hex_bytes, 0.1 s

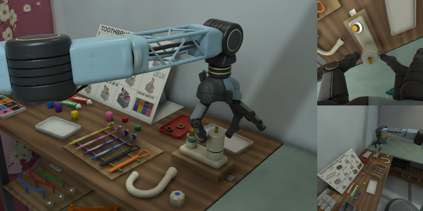R 161 557 973, 2 100 1, 95 -2 32, 57, tips 0 -41 176, 30 124 157, 0 39 178, -30 124 157. Camera 683, 0 44 90, 100 0 0

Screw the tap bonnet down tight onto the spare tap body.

8017FD804800801815A0D80080D800800800800800800800800800800
